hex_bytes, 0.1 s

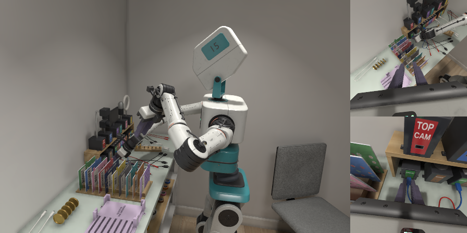R -373 738 1362, -68 72 12, 17 0 99, 15. L -135 398 1035, -42 82 39, 68 0 73, 30. Base. Camera 767, 2 29 96, 100 -5 0

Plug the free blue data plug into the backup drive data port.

8228048187FF8147FEFFF800800800800800800C3D7FB8007FF
